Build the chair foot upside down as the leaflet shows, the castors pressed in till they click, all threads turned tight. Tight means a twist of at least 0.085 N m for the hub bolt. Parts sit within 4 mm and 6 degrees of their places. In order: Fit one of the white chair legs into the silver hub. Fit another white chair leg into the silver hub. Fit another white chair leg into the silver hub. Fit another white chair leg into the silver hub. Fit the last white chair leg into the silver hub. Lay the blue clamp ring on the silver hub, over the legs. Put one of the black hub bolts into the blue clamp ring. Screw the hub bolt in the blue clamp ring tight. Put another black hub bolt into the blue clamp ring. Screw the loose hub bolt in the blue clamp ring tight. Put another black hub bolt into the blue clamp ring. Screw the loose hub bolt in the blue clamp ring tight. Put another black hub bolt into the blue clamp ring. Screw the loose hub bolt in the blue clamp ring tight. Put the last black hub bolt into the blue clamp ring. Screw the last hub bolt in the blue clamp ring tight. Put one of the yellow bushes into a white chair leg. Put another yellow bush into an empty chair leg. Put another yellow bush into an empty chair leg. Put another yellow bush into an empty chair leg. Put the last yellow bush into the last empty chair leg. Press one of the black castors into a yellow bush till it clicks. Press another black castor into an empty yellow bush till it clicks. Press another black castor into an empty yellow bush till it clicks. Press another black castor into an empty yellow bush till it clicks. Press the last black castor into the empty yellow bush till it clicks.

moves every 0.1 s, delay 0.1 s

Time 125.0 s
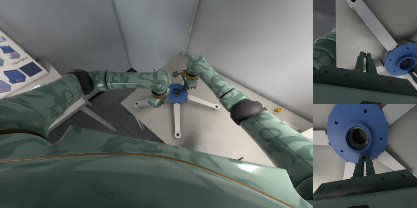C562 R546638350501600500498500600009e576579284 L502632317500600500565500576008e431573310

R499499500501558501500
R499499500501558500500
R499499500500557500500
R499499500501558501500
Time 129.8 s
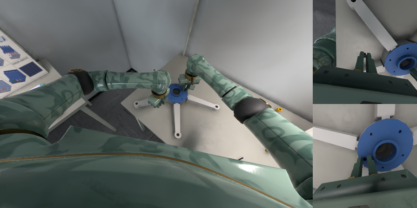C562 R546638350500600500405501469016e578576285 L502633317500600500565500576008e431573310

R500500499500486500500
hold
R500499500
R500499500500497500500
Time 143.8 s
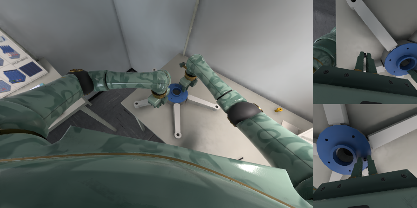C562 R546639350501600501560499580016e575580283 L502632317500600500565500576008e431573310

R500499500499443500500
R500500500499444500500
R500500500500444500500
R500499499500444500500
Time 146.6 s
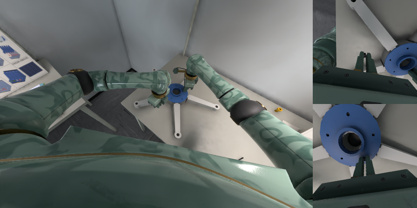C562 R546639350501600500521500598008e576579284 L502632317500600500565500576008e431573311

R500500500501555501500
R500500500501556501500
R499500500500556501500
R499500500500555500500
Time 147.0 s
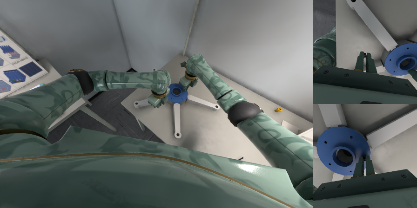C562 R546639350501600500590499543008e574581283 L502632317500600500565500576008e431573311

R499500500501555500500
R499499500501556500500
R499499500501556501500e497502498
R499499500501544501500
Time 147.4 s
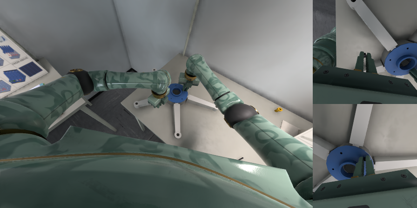C562 R546639350501600500597499475008e572582282 L502632317500600500565500576008e431573310

R499499500501522501500
hold
R499499500500500500500
hold
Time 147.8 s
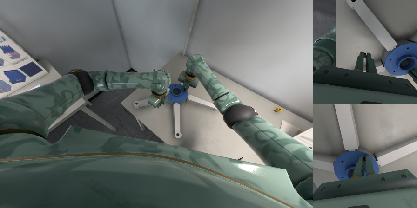C562 R546639350501600500585499448008e571583282 L502633317500600500565500576008e431573310

hold
R499499500500519500500
R499499500500535501500
R499499500501527501500
R499499500501511500500
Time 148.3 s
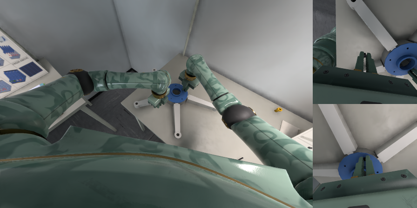C562 R546639350501600500564500423008e570583281 L502633317500600500565500576008e431573310

hold
hold
R499499500500519500500
R499499500500535501500
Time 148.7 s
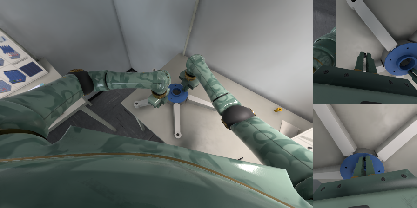C562 R546639350501600500560500420008e570584281 L502633317500600500565500576008e431573310

R499499500500527501500
R499499500501511500500
hold
hold
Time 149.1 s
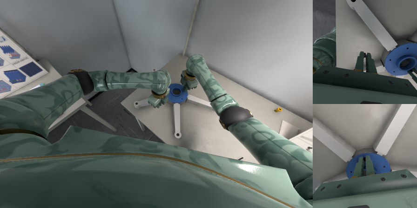C562 R546639350501600500532500405008e569584281 L502633317500600500565500576008e431573310

R499499500500519501500
R499499500500535501500
R499499500500528500500
hold
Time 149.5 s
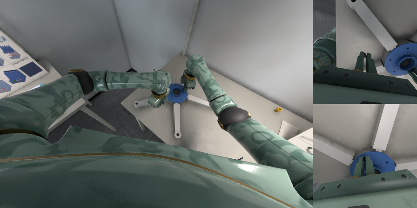C562 R546639350501600500499500400008e567585280 L502633317500600500565500576008e431573310

R499499500501502500500
hold
hold
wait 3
R499499500500500501510
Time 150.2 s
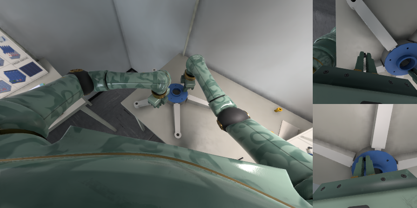C562 R546639350501600500497500400008e567585280 L502633317500600500565500576008e431573310

R499499500500500501508
hold
hold
R501500500500495500500
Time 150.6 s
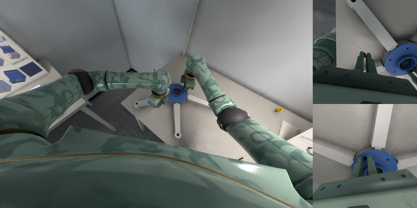C562 R546639350500600500497500400016e567585280 L502633317500600500565500576008e431573310

R500500500500476500500e507497502
R500499500500455499500
R501499500500444499500
R500500499499441500500
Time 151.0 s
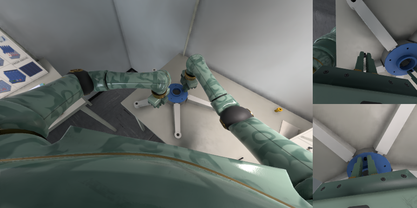C562 R546639350501600501540500408016e569584281 L502633317500600500565500576008e431573310

R500500499499441500500
R500499499500441500500
R500499499500440500500
R500500499499441500500
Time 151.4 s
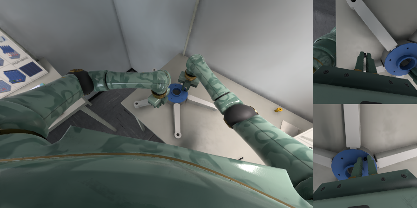C562 R546639350500600501596500471016e572583282 L502633317500600500565500576008e431573310

R500500500499441500500
R500499500500441500500
R500499500500441500500
R500500499500440499500
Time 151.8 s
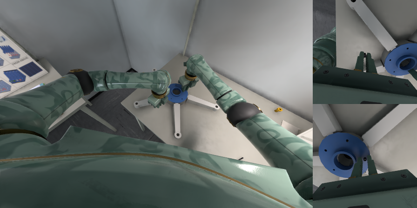C562 R546639350500600500585500553016e574581283 L502633317500600500565500576008e431573310

R500500500500440499500
R500499500500441500500
R500499499499441500500
R500500499500440500500
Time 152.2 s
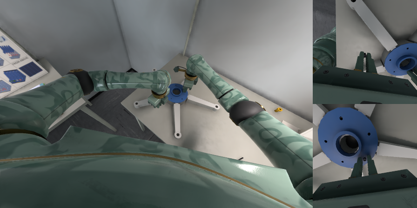C562 R546639350500600500515500599016e576579284 L502633317500600500565500576008e431573310

R500500500500441500500
R500499500500441500500
R500499500500441499500
R500500499500440500500
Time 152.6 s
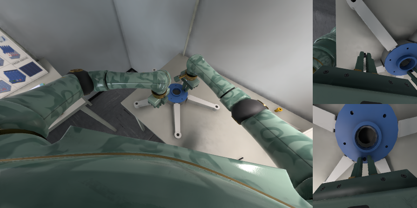C562 R546639350500600500435500576016e577578284 L502633317500600500565500576008e431573310

R500500499500441500500
R500499500500440500500
R500499500500440500500
R500499500500441499500
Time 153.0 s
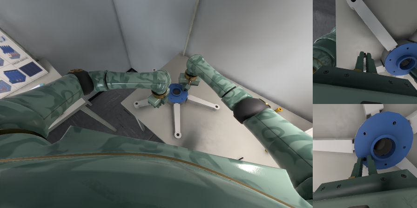C562 R546639350500600501400500500016e578577285 L502633317500600500565500576008e431573310

R500500499500441499500
R500499499499445500500
R500500499499464500500
R500500500500487500500
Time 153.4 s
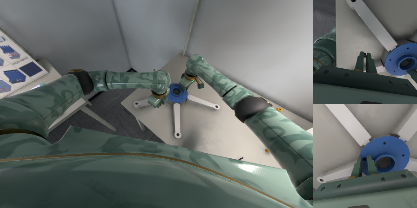C562 R546639350501600500431501428016e578576285 L502633317500600500565500576008e431573310

hold
hold
R500499500500500500484
hold
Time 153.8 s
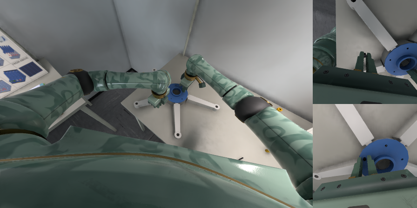C562 R546639350501600500434501425009e578576286 L502633317500600500565500576008e431573310

hold
hold
R500499500500504500500
R500499500500524500500
R500499500501546500500
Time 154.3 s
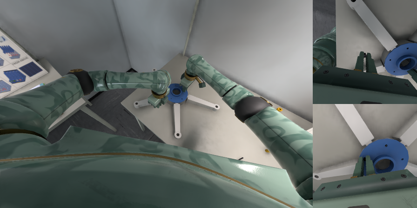C562 R546639350501600500430501429009e578576286 L502633317500600500565500576008e431573310

R500499500501557500500
R500499500501559500500
R500499500501561501500
R500499500501560501500e501500500
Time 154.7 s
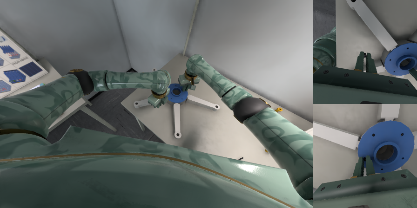C562 R546639350501600500400501491009e578577285 L502632317500600500565500576008e431573310

R500499500500560500500
R500499499500560500500
R499499499500561500500
R499499500501560500500
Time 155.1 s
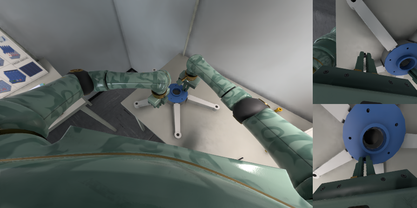C562 R546639350501600500438500578009e577578284 L502633317500600500565500576008e431573310

R499499500501559500500
R499499500501560501500
R499499500500560501500
R499499500500561501500
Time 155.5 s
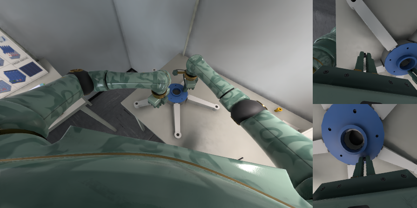C562 R546639350501600501519499598008e576579284 L502633317500600500565500576008e431573310

R499499500501561500500
R499498500501560500500
R500498500501560501500
R500498500500561501500
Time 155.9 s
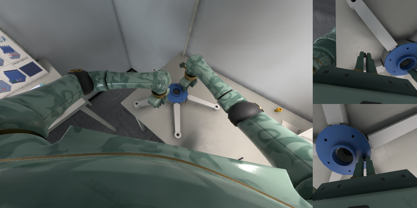C562 R546639350501600501582499558009e574580283 L502633317500600500565500576008e431573310

R500499499500561501500
R499499499500556500500
R499499499500536500500
hold
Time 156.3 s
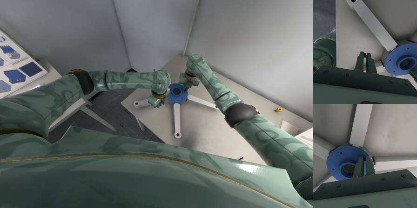C562 R546639350501600500597499476008e572582282 L502633317500600500565500576008e431573310

hold
hold
R499499500501520500500
R499499500501536500500e500502499
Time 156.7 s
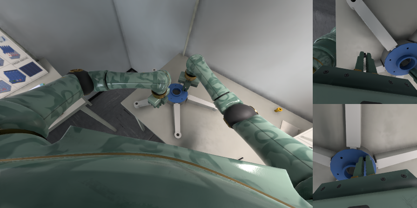C562 R546639350501600500592499462008e571583282 L502633317500600500565500576008e431573310

R499499500500528501500
R499499500500511501500
hold
hold
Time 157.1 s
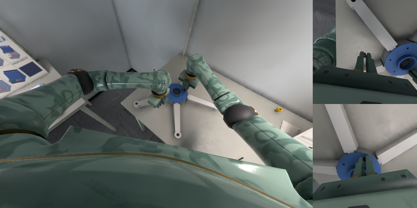C562 R546639350500600500576500435008e571583282 L502632317500600500565500576008e430573310

R499499500500501500516
hold
hold
hold
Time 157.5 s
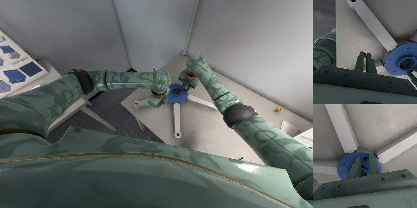C562 R546639350500600500575500434024e571583282 L502632317500600500565500576008e431573310

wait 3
R501488499
R505476497
R516475491
R528483485
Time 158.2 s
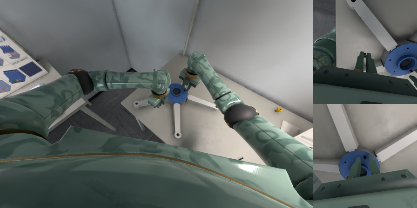C562 R547634349500600500575500434024e573582282 L502632317500600500565500576008e431573310

R541491478
R550497474
R556502471
R558504470
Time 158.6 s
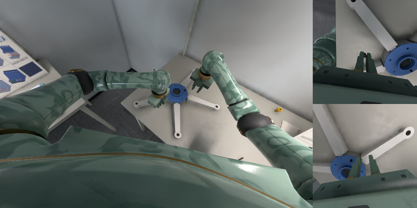C562 R566629340500600501575500434024e591587270 L502632317500600500565500576008e431573310

R556505471
R552505473
R541504478
R527502485
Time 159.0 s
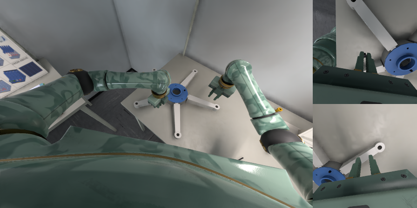C562 R588631329501600501575500434024e604587258 L502632317500600500565500576008e430573311

R513501493
hold
hold
hold
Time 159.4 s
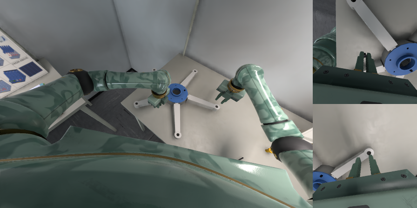C562 R593632326500600501575500434024e606586256 L502632317500600500565500576008e431573310

B501500496
B504498482
B508495464
B512493450
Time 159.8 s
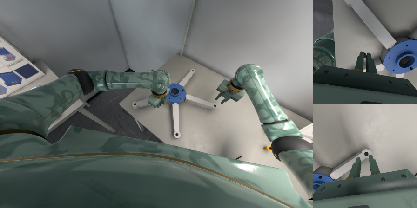C562 R593632327501600501575500434024e607586256 L503632317500600500565499576008e431573311

B514492441
B514492437
B512493444
B510495455
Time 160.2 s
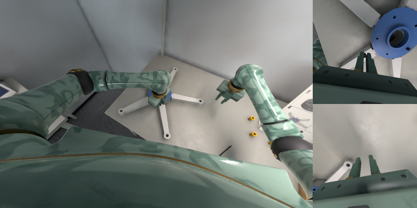C562 R593632326501600500575500434024e606586256 L502632317500600500565500576008e430573310

B507497473
hold
hold
hold
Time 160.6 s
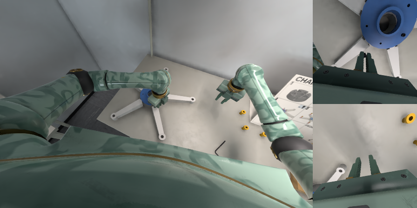C562 R593632326500600500575500434024e606586255 L502632317500600500565500576008e431573310

hold
R501500500
hold
hold
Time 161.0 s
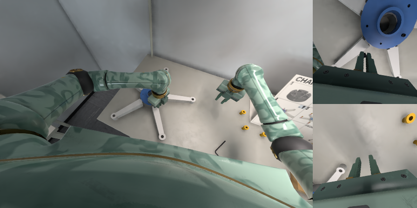C562 R593632326501600500575500434024e606586256 L502632317500600500565500576008e430573310

hold
hold
L500499502500489500500
L499499505500477500500
L499499507500463500500
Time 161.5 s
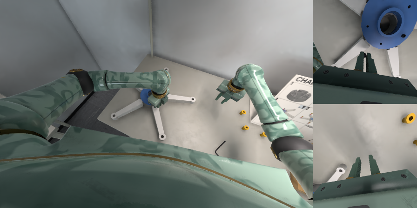C562 R593632327501600500575500434024e606586256 L502632318500600500557500582008e431573311

L499500509500454500500
L499499510499449500500
L499499511499447500500
L499499511500446500500
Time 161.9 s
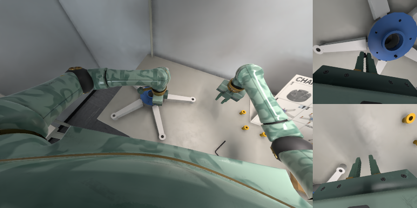C562 R593632327501600500575500434024e606586256 L502632322500600500493500600008e431571312

L499499511500446500500e501499501
L499498511500447500500
L499499511500446500500
L500499511500446500500
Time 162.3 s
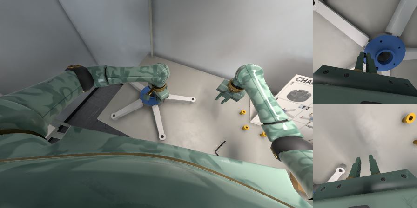C562 R593632326501600500575500434024e606586256 L501632326500600500431500573008e431570312

L499499511500445500500
L499498511500446500500
L499499511500446499500
L499499510500448499500
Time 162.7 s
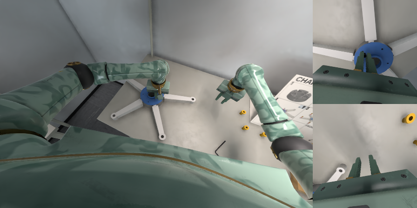C562 R593632326501600500575500434024e606586256 L501631332500600500400500493008e432567314

L499499509500452500500
L499499507500463500500
L499499505500476500500e501501499
L499499503500487500500
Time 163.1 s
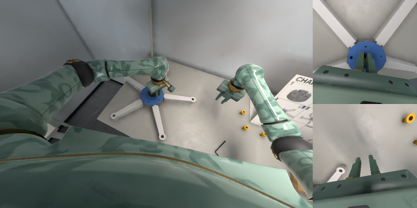C562 R593632326501600500575500434024e606586256 L501631335500600500420500440008e432566315

hold
hold
hold
hold
